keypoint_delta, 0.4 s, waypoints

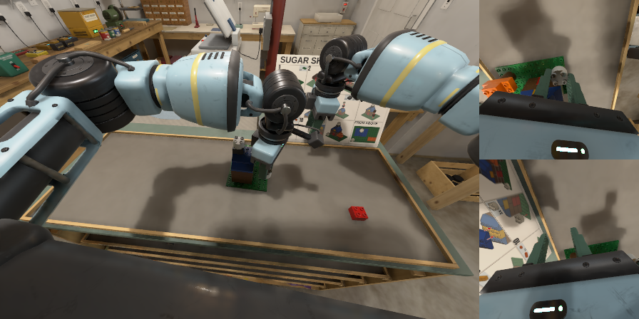R 229 324 412, 0 100 0, -15 0 -99, 45. L 72 346 266, -1 100 0, -52 -1 -85, 30. Base. Head 10 49. Camera 442, 0 75 66, 100 0 0

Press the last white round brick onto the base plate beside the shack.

R503501500500500499500499499 L500532499516500527485499476 B500500500
